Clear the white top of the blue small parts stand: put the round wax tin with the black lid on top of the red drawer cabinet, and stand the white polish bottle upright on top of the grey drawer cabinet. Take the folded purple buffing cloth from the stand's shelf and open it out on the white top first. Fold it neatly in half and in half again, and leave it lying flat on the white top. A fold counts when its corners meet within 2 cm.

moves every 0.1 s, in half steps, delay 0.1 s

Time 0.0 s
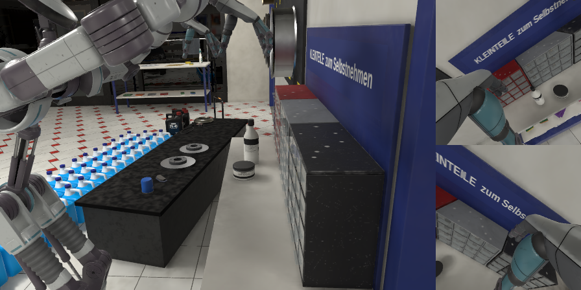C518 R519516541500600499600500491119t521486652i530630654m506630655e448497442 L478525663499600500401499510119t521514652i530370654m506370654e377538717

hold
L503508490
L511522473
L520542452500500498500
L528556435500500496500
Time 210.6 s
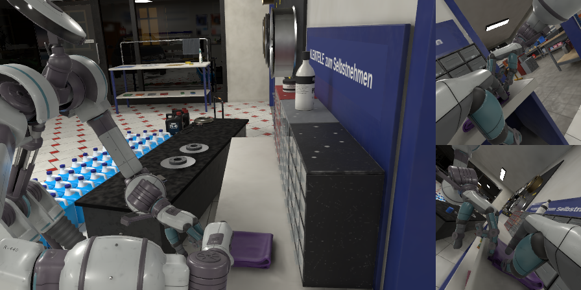C518 R497638448519579559510439578003t521541653i524575655m509554593e380590387 L478649459543585469431553549054t522493653i521392654m509446593e411653596

R500506500
R500504500 L500504500
R500504500
R498504500 L500504500
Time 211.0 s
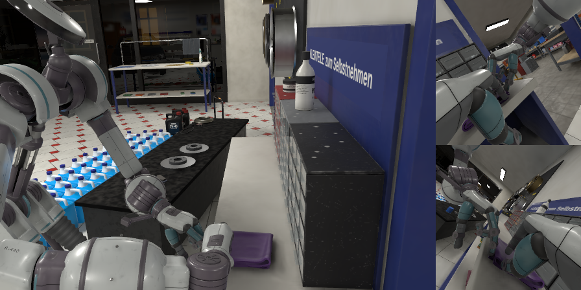C518 R497639448519579559510439578003t521541653i524575655m509554593e380591387 L478650459543585469431553549054t522493653i521391654m509446593e410653596

R496504500 L500504500
R494504501
R494504501 Li500501500
R494504501
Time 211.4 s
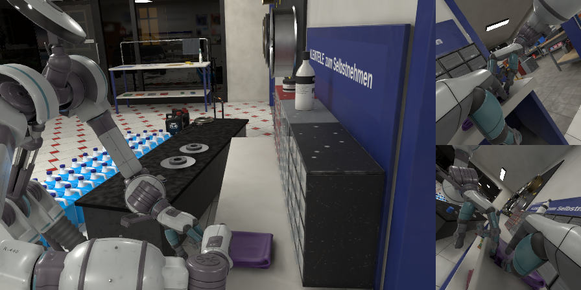C518 R496640448519579559510439578002t521542653i524575655m509554593e379591387 L478650459543585469431553549054t522493653i521391654m509446593e410653596

R496504502
R494504501t501499500 L500504498i500502501
R494502501
R494502501t501498501 L500502500
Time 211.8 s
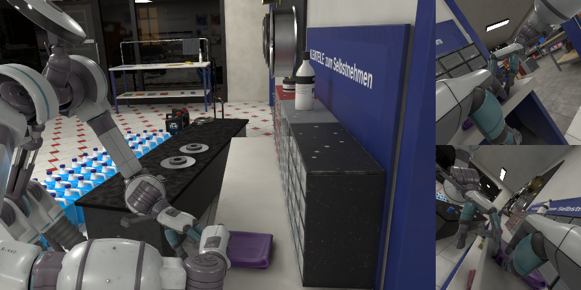C518 R495641448519579559510439578001t521543653i524575655m509554593e378591386 L478650459543585469431553549054t521492653i521391655m509446593e410653596

R494502501t501497501 Li501503500
R494504501
hold
Rt502497501
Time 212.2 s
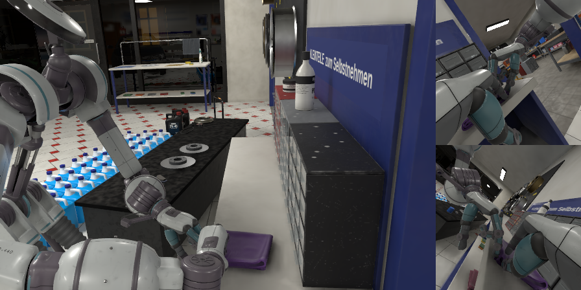C518 R494641448519579559510439578001t521543653i524575655m509554593e377590386 L478650459543585469431553549054t521492653i521391655m509446593e410653596

Rt502496501 Li500504500
hold
R500500500
R500496498t502496501
R500490496t502496501
R501484488
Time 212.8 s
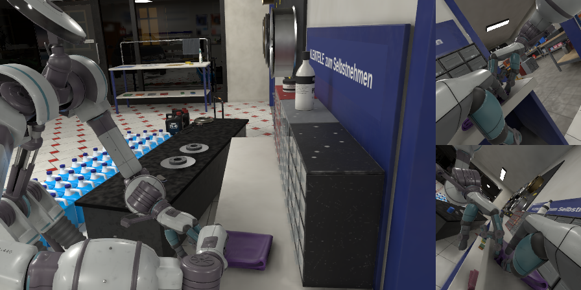C518 R493640448519579559510439578004t522540654i524575655m509554593e377590386 L478650459543585469431553549054t521492653i521391654m509446593e410653596

R504482480t500500499 Li501504500
R505484474t499502500
R505486474
R504490482t499502500
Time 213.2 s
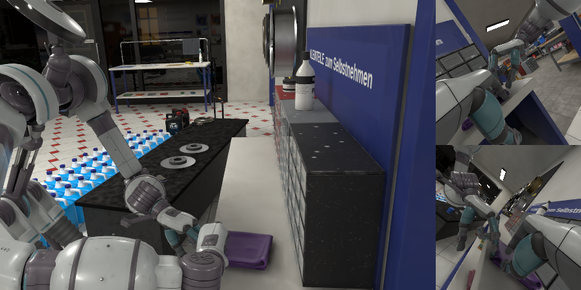C518 R494637444519579559510439578004t522540654i524575655m509554593e377589385 L478650459543585469431553549053t521492653i522392654m509446593e410653596

hold
Li500503501
R500500500
hold
L500498500500500500500
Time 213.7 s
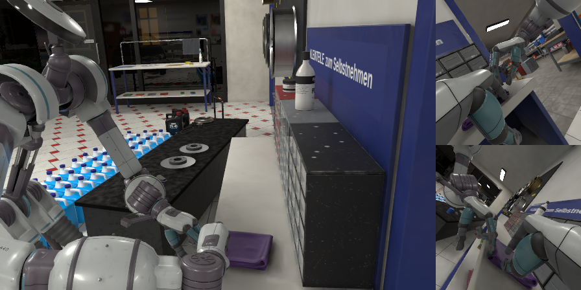C518 R494636443519579559510439578002t522541653i524575655m509554593e378589385 L478650459543585469431553549053t521492653i521392655m509446593e410653596

L496492502
L492482503502500502500
L485468508
L483460510i500498499
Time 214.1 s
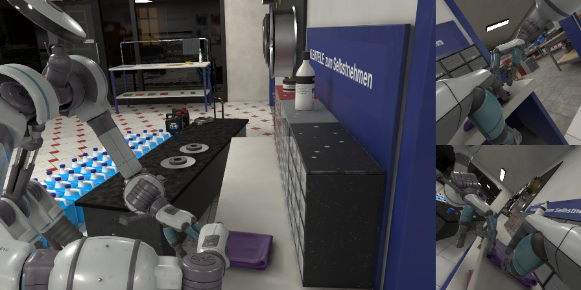C518 R495636442519579559510439578002t522541653i524575655m509554593e378589385 L476646460543585469431553549052t521492653i522395655m509446593e410653596

L484462514
L489470511e509496505
L493484505i500498500
Li500499500
